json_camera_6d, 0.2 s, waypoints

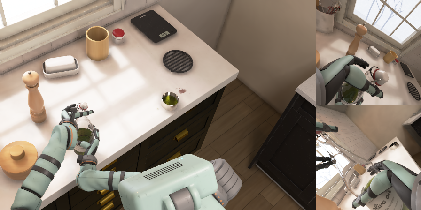R -293 102 1483, -65 -66 37, 74 -45 50, 78, tips 11 -10 103, 18 82 105, 3 80 106. L -274 17 1387, 57 -31 76, 82 21 -53, 74, tips 12 2 105, 18 -83 106, 3 -86 105. Camera 1376, 12 -60 -79
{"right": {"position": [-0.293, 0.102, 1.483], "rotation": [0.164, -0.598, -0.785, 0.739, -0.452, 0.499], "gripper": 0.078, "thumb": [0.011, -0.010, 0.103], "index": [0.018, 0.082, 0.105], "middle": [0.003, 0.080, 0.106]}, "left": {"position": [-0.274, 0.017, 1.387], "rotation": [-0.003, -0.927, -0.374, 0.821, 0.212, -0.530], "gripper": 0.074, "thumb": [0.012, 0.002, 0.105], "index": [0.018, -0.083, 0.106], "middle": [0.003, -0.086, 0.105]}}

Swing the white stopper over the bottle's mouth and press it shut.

{"right": {"position": [-0.293, 0.103, 1.483], "rotation": [0.164, -0.596, -0.786, 0.739, -0.453, 0.498], "gripper": 0.062, "thumb": [0.012, 0.027, 0.106], "index": [0.017, 0.059, 0.106], "middle": [0.004, 0.060, 0.103]}, "left": {"position": [-0.275, 0.013, 1.369], "rotation": [-0.087, -0.959, -0.268, 0.826, 0.081, -0.558], "gripper": 0.040, "thumb": [0.013, -0.022, 0.107], "index": [0.017, -0.067, 0.108], "middle": [0.003, -0.077, 0.106]}}
